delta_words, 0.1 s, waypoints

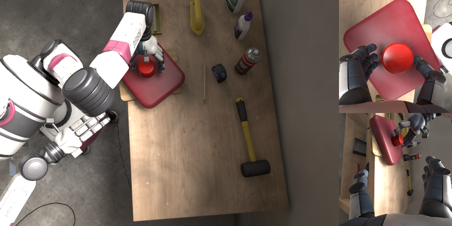R -249 832 107, 64 41 65, 48 -88 8, 126, tips 0 -75 145, 23 74 147, 0 74 147, -23 74 147. L -82 915 332, 3 91 -41, -100 0 -7, 84, tips 0 52 145, 23 -50 147, 0 -50 147, -23 -50 147. Camera 1009, 0 99 16, 100 0 0

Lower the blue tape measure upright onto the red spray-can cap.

R away 1 cw 1t500501501i500500500m500500500r500500500 L right 2 up 35 tipaway 0 close 1t500500500i500500500m500499500r500500500
